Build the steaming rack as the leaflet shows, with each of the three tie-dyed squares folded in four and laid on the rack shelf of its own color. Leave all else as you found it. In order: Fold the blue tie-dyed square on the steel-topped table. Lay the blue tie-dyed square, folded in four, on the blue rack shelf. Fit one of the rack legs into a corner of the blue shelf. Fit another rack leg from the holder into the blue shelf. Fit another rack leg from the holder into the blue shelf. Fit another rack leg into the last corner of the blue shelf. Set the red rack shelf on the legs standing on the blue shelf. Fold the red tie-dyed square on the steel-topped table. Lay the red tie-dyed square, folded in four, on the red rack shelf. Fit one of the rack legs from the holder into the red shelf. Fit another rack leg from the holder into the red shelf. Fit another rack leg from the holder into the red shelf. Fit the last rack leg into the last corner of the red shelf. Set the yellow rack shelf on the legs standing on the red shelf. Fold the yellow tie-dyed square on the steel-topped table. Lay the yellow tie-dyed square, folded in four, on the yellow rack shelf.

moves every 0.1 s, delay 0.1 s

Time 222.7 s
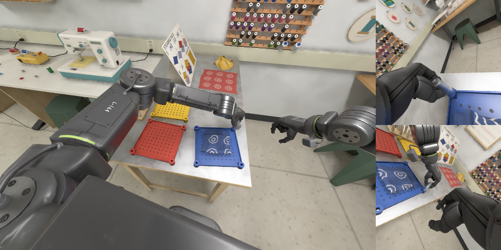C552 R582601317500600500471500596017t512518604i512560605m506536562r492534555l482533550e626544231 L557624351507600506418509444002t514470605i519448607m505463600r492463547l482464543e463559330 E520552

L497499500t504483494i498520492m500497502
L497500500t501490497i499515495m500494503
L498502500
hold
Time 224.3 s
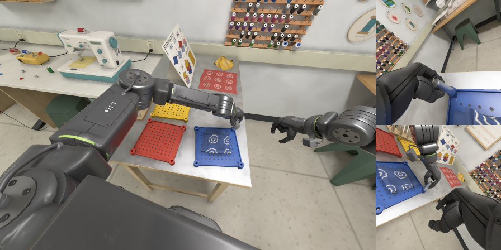C552 R582601318500600500471500596017t512518604i512560605m506536562r492534555l482533550e626544231 L556625351508599506418510444001t511468604i522448607m505461601r492463547l482464543e462559330 E520552

L498504500
L498505500499499499500
Li493524489
L499506499
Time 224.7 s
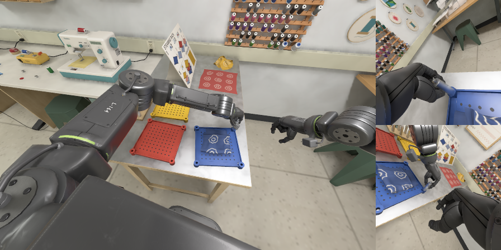C552 R582601318500600500471500596017t512518604i512560605m506536562r492534555l482533550e626544232 L556625352509599506418511443001t512468604i523449607m505461601r492463547l482464543e462560330 E520552

hold
L498506500499500500500t509479491
L498506500
L498506500499500499500
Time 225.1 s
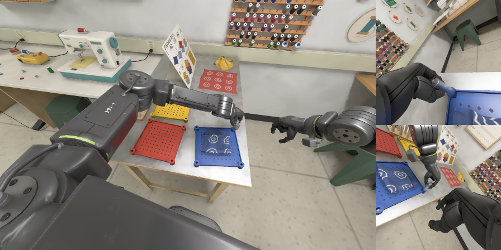C552 R582601318500600500471500596017t512518604i512560605m506536562r492534555l482533550e626544232 L557625352509599505418511443001t511468604i520448607m505461601r492463547l482464543e462560330 E520552

hold
hold
L499505499499501500500
Lt510479491
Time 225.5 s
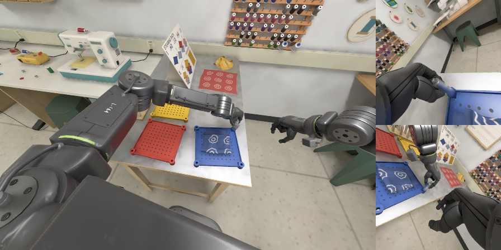C552 R582601318500600500471500596017t512518604i512560605m506536562r492534555l482533550e626544232 L557625352511599505419511443001t511468604i520448607m505461601r492463547l482464543e461561330 E520552

L499504499
L499504499500500500500
hold
hold
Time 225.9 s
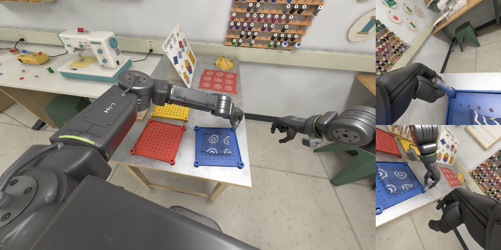C552 R582601318500600500471500596017t512518604i512560605m506536562r492534555l482533550e626544232 L557625351511599504418511444001t511468604i520448607m505461601r492463547l482464543e461560330 E520552

hold
L499501499
hold
hold
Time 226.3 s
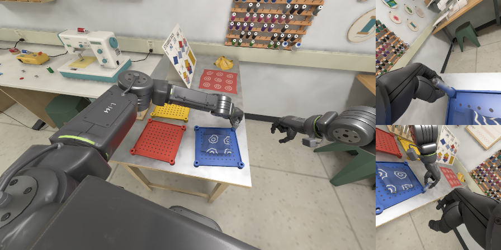C552 R582601318500600500471500596017t512518604i512560605m506536562r492534555l482533550e626544232 L556625351511599504418511444001t512469604i520448607m505461601r492463547l482464543e461560330 E520552

L500501499
L500500498
L500499498
hold
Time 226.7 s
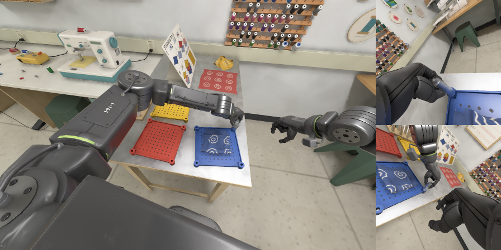C552 R582601318500600500471500596017t512518604i512560605m506536562r492534555l482533550e626544231 L557625351511599504418511444002t512469604i520448607m505461601r492463547l482464543e461560330 E520552

hold
hold
hold
hold
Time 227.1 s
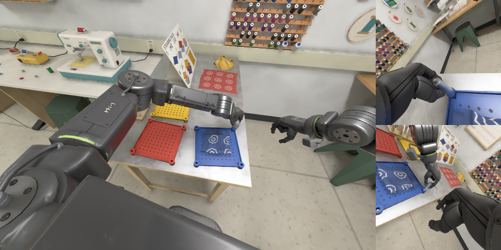C552 R582601317500600500471500596017t512518604i512560605m506536562r492534555l482533550e626544231 L557625351511599504418511444002t512469604i520448607m505461601r492463547l482464543e461560330 E520552

L499499499
L499498499
L499497499
Lt507485495i497520492m500498501
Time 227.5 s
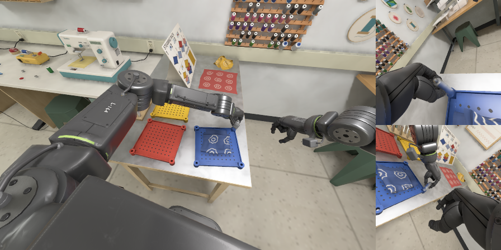C552 R582601317500600500471500596017t512518604i512560605m506536562r492534555l482533550e626544231 L556624351511599504418511444002t513469604i520448607m505462601r492463547l482464543e461560330 E520552

L499496500t504491497i498515494m500495502
Lt503491497
L499497499t504490497i494514495
Lt505488496
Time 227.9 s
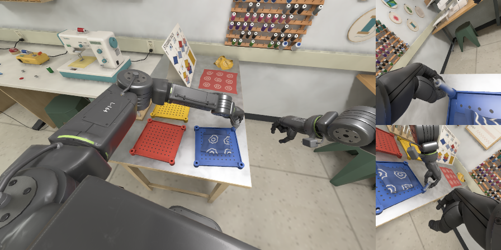C552 R582601317500600500471500596017t512518604i512560605m506536562r492534555l482533550e626544231 L556624351511599504418511444005t512471605i522450606m505457602r492463547l482464543e461560330 E520552

hold
hold
hold
L499500500
L500501500
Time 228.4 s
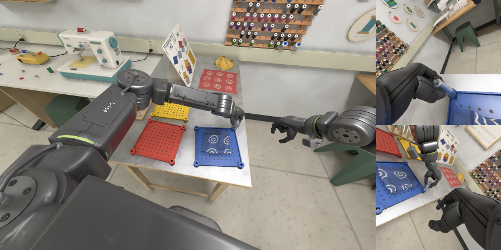C552 R582601317500600500471500596017t512518604i512560605m506536562r492534555l482533550e626544231 L556623351511599504418511444005t512471605i521450606m505457603r492463547l482464543e461559330 E520552

L500502499
L499502499
hold
hold
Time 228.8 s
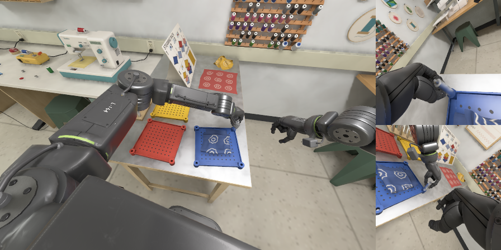C552 R582601317500600500471500596017t512518604i512560605m506536562r492534555l482533550e626544231 L557624351511599504418511444005t512471605i521450606m505457603r492463547l482464543e461560330 E520552

hold
Lt504491497i497510496
Lt502497499i499503499
Lt500501500i500499500
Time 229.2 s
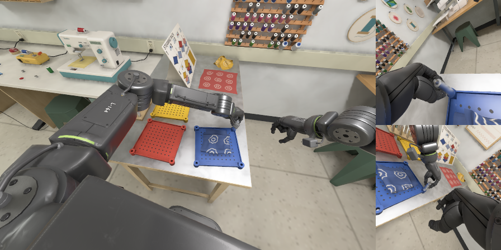C552 R582601317500600500471500596017t512518604i512560605m506536562r492534555l482533550e626544231 L557624351511599504418511444006t512471605i521450606m505457603r492463547l482464543e461560330 E520552

Lt500501500i500499500m500498500
Lt500502500i500498500m500497500
Lt500502500i500498500m500496500
Lt501505500i500494499m500493501r500501501l500501501
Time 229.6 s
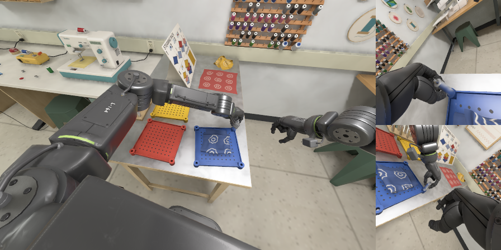C552 R582601317500600500471500596017t512518604i512560605m506536562r492534555l482533550e626544231 L557624351511599504418511444009t512473605i521447607m505455602r492463547l482464543e461560330 E520552

Lt501509500i499491499m500488502r500503503l501502504
Lt501507500i499493499m500489502r500503504l500501503
Lt500504500i499497500m500492502r500501505l501501504
Lm500496501r500500503l500501503
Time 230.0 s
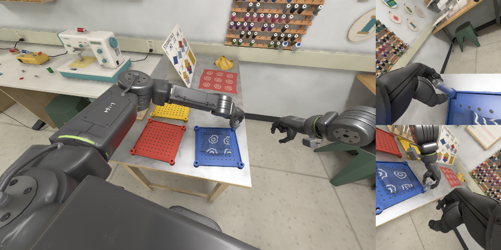C552 R582601317500600500471500596017t512518604i512560605m506536562r492534555l482533550e626544231 L557624351511599504418511444026t513481605i521440606m505444604r492466549l482466546e461560330 E520552

Lr500501503l500501503
Lr500500502l500501502
Lr500500502
Ll501500501
Lr500500501
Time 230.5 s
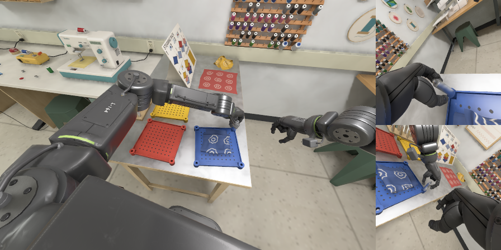C552 R582601317500600500471500596017t512518604i512560605m506536562r492534555l482533550e626544231 L557624351511599504418511444029t513482605i520439606m505440605r492466555l482467550e461560330 E520552

Lr500500501
L500499499500500501500
L500499499499500502500
L501499498499500504500
L501498497498500505500
L502498497498500506500
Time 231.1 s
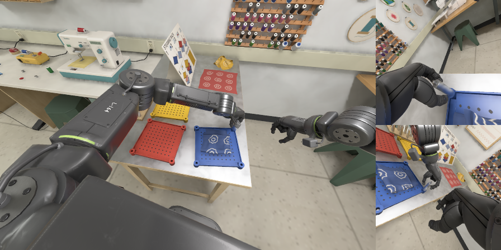C552 R582601317500600500471500596017t512518604i512560605m506536562r492534555l482533550e626544231 L557624351508600503418508444029t513482605i520439606m505440605r492466555l482467550e462559330 E520552

L502498497498499506500
L501498497498499505500
L500498498
L499499499499500502500
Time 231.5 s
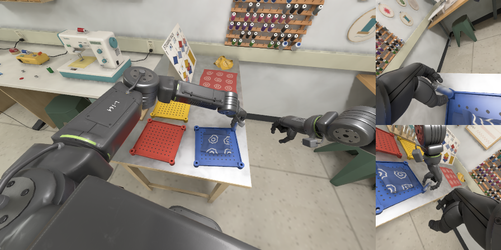C552 R582601317500600500471500596017t512518604i512560605m506536562r492534555l482533550e626544231 L558624350501600500418501443029t513482605i520439606m505440605r492466555l482467550e466557329 E520552

L499499499
hold
L499499499
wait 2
Lt500494500i500507500m500505500
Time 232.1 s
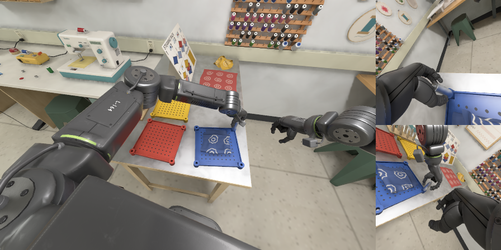C552 R582601317500600500471500596017t512518604i512560605m506536562r492534555l482533550e626544231 L558624350500600500418500443029t513482605i520439606m505440605r492466555l482467550e466557329 E520552

hold
Lt500494500i500507500m500505500
Lt500495500i500507500m500505500
Lt500495500i500507500m500505500
